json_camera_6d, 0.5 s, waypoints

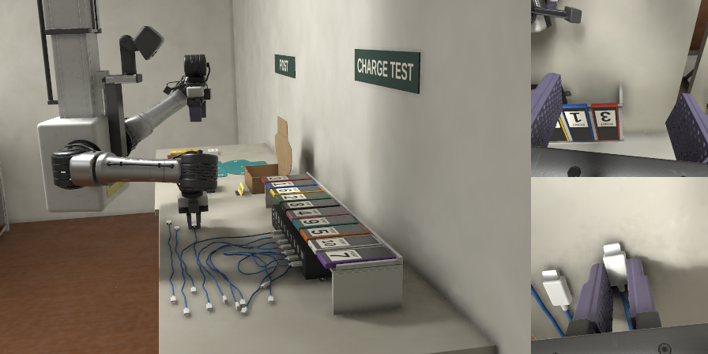R -235 154 1999, 2 94 33, 99 -7 16, 17. L -232 -210 2097, 3 97 23, 5 -23 97, 94. Base. Camera 613, -3 -97 -23
{"right": {"position": [-0.235, 0.154, 1.999], "rotation": [-0.171, -0.323, 0.931, 0.985, -0.072, 0.156], "gripper": 0.017}, "left": {"position": [-0.232, -0.210, 2.097], "rotation": [-0.998, 0.020, 0.060, 0.054, -0.229, 0.972], "gripper": 0.094}, "base": [0.000, 0.000, 0.000]}

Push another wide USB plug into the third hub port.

{"right": {"position": [-0.236, 0.141, 1.995], "rotation": [-0.162, -0.324, 0.932, 0.987, -0.070, 0.147], "gripper": 0.000}, "left": {"position": [-0.232, -0.210, 2.097], "rotation": [-0.998, 0.020, 0.060, 0.054, -0.229, 0.972], "gripper": 0.094}, "base": [0.000, 0.000, 0.000]}
